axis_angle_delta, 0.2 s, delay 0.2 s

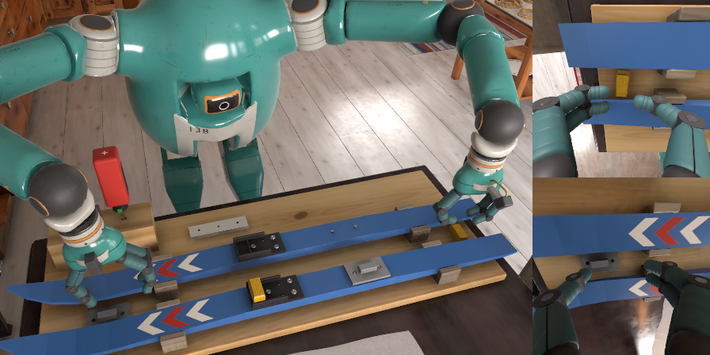R 553 -245 84, 0 14 -99, -2 99 14, 74, tips 0 -51 146, 12 38 140, -12 43 145. L 550 406 63, -1 0 -100, -5 -100 0, 29, tips 0 24 130, 12 -22 131, -12 -23 131. Base. Camera 1081 -134 740, -73 20 -65, 26 96 -1

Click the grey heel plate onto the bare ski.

right position: 0.6 -2.8 -1.3; rotation: -1.00 0.00 0.00 6.8; gripper: 5.0; thumb: 0.0 1.5 -1.2; index: 0.0 -1.0 -0.9; middle: 0.0 -1.2 -1.4
left position: 0.0 0.0 0.0; gripper: 3.0; thumb: 0.0 0.1 0.0; index: 0.0 -0.1 0.1; middle: 0.0 0.1 0.0
base: 0.0 0.0 0.0
